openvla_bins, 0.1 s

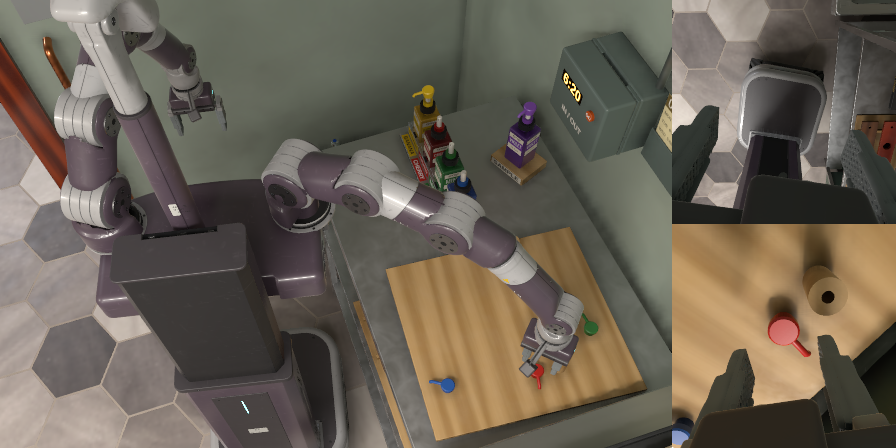R 424 282 1480, 8 54 84, 87 37 -32, 50. L -322 -235 1723, 8 54 84, 99 -11 -2, 94. Base. Camera 1511, -8 -54 -84

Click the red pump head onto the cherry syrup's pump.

129 132 134 128 128 128 136 128 128 128 128 128 128 255 128 128 128
